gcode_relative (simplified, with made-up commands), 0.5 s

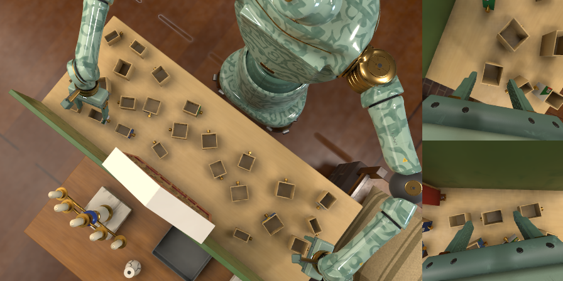R 638 -367 99, 40 11 -91, 26 -96 -1, 83. L 569 455 92, 4 -20 -98, -97 -26 1, 64. Base. Camera 569 84 1335, -8 -6 -100, -62 79 0

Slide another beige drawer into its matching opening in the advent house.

T1 G91 G1 X22.6 Y-91.6 Z-15.2 A-0.2 B-0.1 C-0.4 S82.9
T2 G91 G1 X-6.3 Y23.6 Z-8.5 A-19.6 B-5.3 C0.9 S63.6
